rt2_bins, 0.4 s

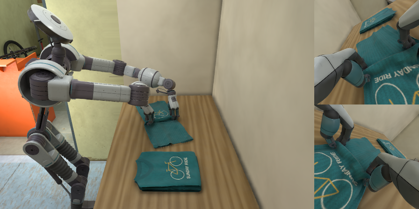R 598 124 24, 0 -1 -100, 49 -87 1, 2, tips 23 51 150, 29 75 154, 6 72 153. L 787 158 25, -1 0 -100, -25 97 0, 3, tips 23 -50 151, 30 -75 154, 5 -72 153. Base. Camera 472 -1373 994, 11 87 -48, 99 -13 -1

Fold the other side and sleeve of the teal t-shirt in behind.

0 128 128 149 128 128 128 255 128 128 128 128 128 128 128 128 128 128 128 149 128 128 128 255 128 128 128 128 129 128 128 128 128 128 128 128
